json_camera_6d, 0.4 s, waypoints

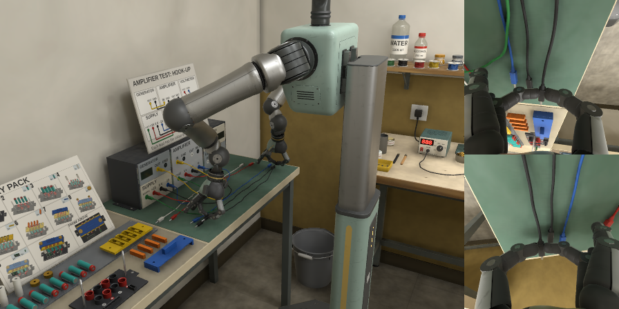R 210 46 2053, 2 80 60, -88 -27 39, 6, tips 0 -13 128, 23 85 142, 0 10 129, -23 87 141. L -90 232 1589, -19 96 21, 81 27 -52, 6, tips 0 13 128, 23 -90 139, 0 -10 129, -23 -88 140. Base. Camera 815, -3 -93 -36
{"right": {"position": [0.210, 0.046, 2.053], "rotation": [-0.471, 0.541, -0.697, -0.882, -0.268, 0.388], "gripper": 0.006, "thumb": [0.000, -0.013, 0.128], "index": [0.023, 0.085, 0.142], "middle": [0.000, 0.010, 0.129], "ring": [-0.023, 0.087, 0.141]}, "left": {"position": [-0.090, 0.232, 1.589], "rotation": [0.558, -0.073, 0.827, 0.809, 0.272, -0.522], "gripper": 0.006, "thumb": [0.000, 0.013, 0.128], "index": [0.023, -0.090, 0.139], "middle": [0.000, -0.010, 0.129], "ring": [-0.023, -0.088, 0.140]}, "base": [0.000, 0.000, 0.000]}

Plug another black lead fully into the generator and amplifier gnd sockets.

{"right": {"position": [0.133, -0.009, 1.998], "rotation": [0.015, 0.579, -0.815, -0.993, -0.084, -0.079], "gripper": 0.000, "thumb": [0.000, -0.001, 0.121], "index": [0.023, 0.078, 0.145], "middle": [0.000, -0.008, 0.117], "ring": [-0.023, 0.080, 0.144]}, "left": {"position": [-0.121, 0.135, 1.617], "rotation": [0.878, 0.060, 0.474, 0.419, 0.379, -0.825], "gripper": 0.000, "thumb": [0.000, 0.001, 0.121], "index": [0.023, -0.086, 0.141], "middle": [0.000, 0.007, 0.118], "ring": [-0.023, -0.081, 0.144]}, "base": [0.000, 0.000, 0.000]}
